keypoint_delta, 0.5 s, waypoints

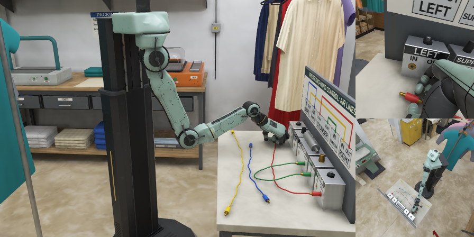R 497 701 1573, 13 92 38, 94 0 -33, 13, tips 22 33 129, 23 79 131, 8 53 89, -14 48 80. Base. Camera 707, -1 34 94, 100 2 0

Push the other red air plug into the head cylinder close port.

R501509503510499497491499503t500506500i501490500m500500499r500500500 B500500500
